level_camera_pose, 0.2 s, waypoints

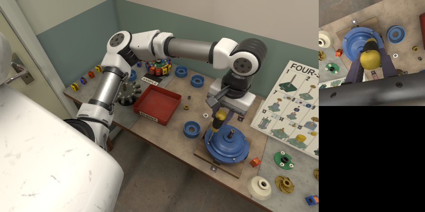R 191 462 332, -1 100 0, -78 0 63, 30. Base. Camera 1499, 0 77 63, 100 1 0
R548616333499600500422500563030 B500500500

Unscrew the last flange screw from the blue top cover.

R548616333499600500443500582020
